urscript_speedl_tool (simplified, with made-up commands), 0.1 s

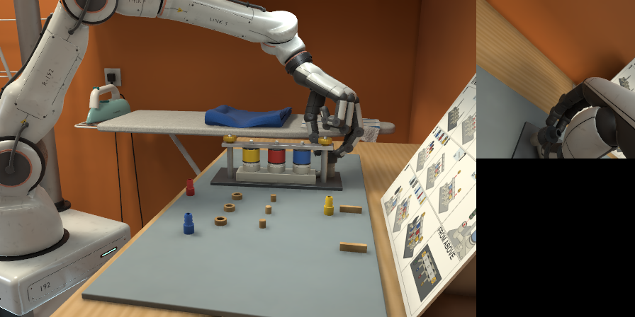R 208 238 971, -7 98 -18, 94 0 -34, 27, tips 21 41 177, 34 90 178, 9 89 178, -14 57 94, -30 56 84. Base. Camera 320, 0 26 97, 100 1 0

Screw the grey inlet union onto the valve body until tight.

speedl(in_tool([0.000, 0.000, 0.000, 0.24, 0.01, 1.21]), a=5)
rq_move(231)
set_thumb([0.000, 0.010, -0.004])
set_index([0.000, 0.000, 0.000])
set_middle([0.000, 0.000, 0.000])
set_ring([0.000, 0.000, 0.000])
set_little([0.000, 0.000, 0.000])
set_base([0.000, 0.000, 0.00])
